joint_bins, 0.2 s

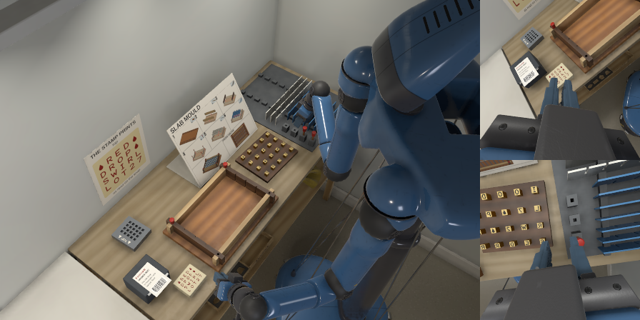R joints 80 -8 125 12 -106 -40, 182 -533 151, 23 -15 -96, -57 -82 -1, 32. L joints 26 2 117 53 -102 -97, 489 222 242, 44 -65 -62, -88 -18 -45, 10. Torso joints 806. Base. Camera 436 804 1580, 0 -62 -79, -100 -2 2

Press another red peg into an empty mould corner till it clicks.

146 133 119 131 128 111 87 128 128 128 128 128 128 27 128 128 128 128
